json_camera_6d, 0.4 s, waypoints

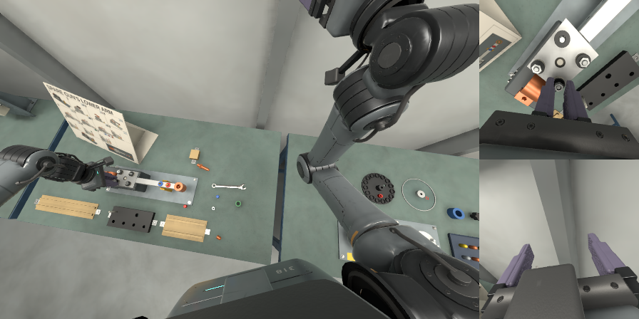R 154 -301 266, -21 -88 44, 98 -20 6, 94. L -541 93 681, 0 31 95, 40 87 -29, 19. Base. Camera 828, 0 -31 -95
{"right": {"position": [0.154, -0.301, 0.266], "rotation": [-0.031, -0.439, -0.898, 0.977, -0.202, 0.065], "gripper": 0.094}, "left": {"position": [-0.541, 0.093, 0.681], "rotation": [0.918, -0.375, 0.124, 0.395, 0.873, -0.286], "gripper": 0.019}, "base": [0.000, 0.000, 0.000]}

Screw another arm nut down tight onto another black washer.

{"right": {"position": [0.154, -0.301, 0.266], "rotation": [-0.031, -0.439, -0.898, 0.977, -0.202, 0.065], "gripper": 0.094}, "left": {"position": [-0.541, 0.092, 0.681], "rotation": [0.498, -0.824, 0.271, 0.867, 0.473, -0.156], "gripper": 0.019}, "base": [0.000, 0.000, 0.000]}
